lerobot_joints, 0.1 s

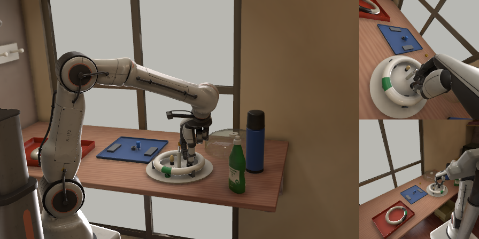R joints 39 7 107 20 76 -115, 517 -199 824, -1 2 -100, 80 60 0, 8, tips 21 52 176, 34 83 178, 9 80 178, -14 61 80, -31 60 72. Torso joints 278. Base. Camera -749 -806 1433, 85 43 -31, 44 -90 -3
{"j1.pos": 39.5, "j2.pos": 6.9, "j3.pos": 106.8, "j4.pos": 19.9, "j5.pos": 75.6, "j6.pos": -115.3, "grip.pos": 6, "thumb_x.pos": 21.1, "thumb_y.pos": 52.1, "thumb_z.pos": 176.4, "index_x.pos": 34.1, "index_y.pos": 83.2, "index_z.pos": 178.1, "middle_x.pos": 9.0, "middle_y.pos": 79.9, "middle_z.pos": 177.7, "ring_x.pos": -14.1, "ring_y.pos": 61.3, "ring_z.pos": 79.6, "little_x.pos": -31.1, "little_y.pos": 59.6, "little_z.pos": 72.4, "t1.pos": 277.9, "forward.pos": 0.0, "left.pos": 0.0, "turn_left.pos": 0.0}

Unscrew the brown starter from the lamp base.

{"j1.pos": 39.1, "j2.pos": 5.0, "j3.pos": 108.9, "j4.pos": 21.3, "j5.pos": 71.4, "j6.pos": -109.8, "grip.pos": 7, "thumb_x.pos": 21.1, "thumb_y.pos": 50.6, "thumb_z.pos": 176.3, "index_x.pos": 33.0, "index_y.pos": 84.8, "index_z.pos": 178.1, "middle_x.pos": 8.9, "middle_y.pos": 81.4, "middle_z.pos": 177.6, "ring_x.pos": -14.5, "ring_y.pos": 61.0, "ring_z.pos": 79.7, "little_x.pos": -30.4, "little_y.pos": 59.1, "little_z.pos": 72.9, "t1.pos": 278.1, "forward.pos": -0.1, "left.pos": 0.0, "turn_left.pos": 0.0}
